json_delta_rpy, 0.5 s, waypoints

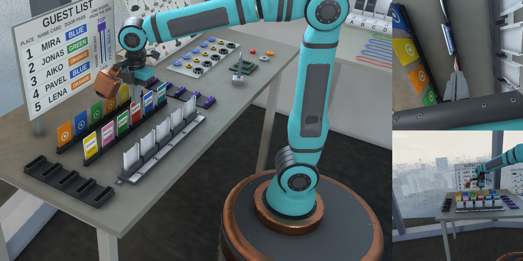R 578 220 884, 0 0 -100, -100 9 0, 1. Camera -102 1331 1666, 32 -76 -57, -91 -42 6

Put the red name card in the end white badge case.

{"arm": {"position": {"x": -15.4, "y": 27.6, "z": 87.7}, "rotation": {"roll": 0.1, "pitch": -0.1, "yaw": 0.0}, "grip": 0.00}}
